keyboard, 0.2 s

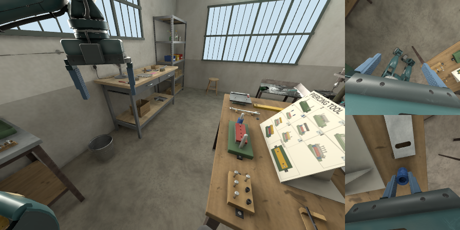R 698 422 188, -1 100 1, 91 2 -41, 30. L -171 113 300, 0 100 1, 97 0 24, 110. Base. Camera 474, 0 53 85, 100 0 0

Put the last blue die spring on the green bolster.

R> a5 r31 s4 x30
